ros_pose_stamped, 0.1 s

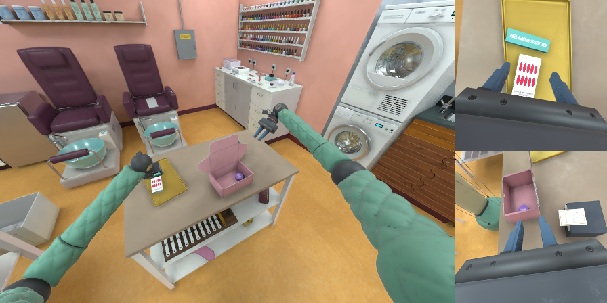R 920 -212 225, -40 65 -65, 85 52 0, 30. L 757 405 93, 47 19 -86, 38 -93 0, 77. Base. Head -2 39. Camera 151 -2 746, 78 -3 -63, -3 -100 0
right_pose: {position: {x: 0.9201, y: -0.2123, z: 0.2251}, orientation: {x: -0.444, y: -0.791, z: -0.207, w: 0.367}}
right_gripper: {position: 0.0300}
left_pose: {position: {x: 0.7568, y: 0.4053, z: 0.0929}, orientation: {x: -0.948, y: -0.185, z: -0.256, w: 0.048}}
left_gripper: {position: 0.0768}
base: {forward: 0.0000, left: 0.0000, turn_left: 0.000}
head: {pan: -0.033, tilt: 0.674}

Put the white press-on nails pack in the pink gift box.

right_pose: {position: {x: 0.9202, y: -0.2121, z: 0.2250}, orientation: {x: -0.445, y: -0.791, z: -0.207, w: 0.367}}
left_pose: {position: {x: 0.7624, y: 0.4066, z: 0.0684}, orientation: {x: -0.949, y: -0.180, z: -0.256, w: 0.051}}
base: {forward: -0.0001, left: 0.0001, turn_left: 0.000}
head: {pan: -0.032, tilt: 0.673}
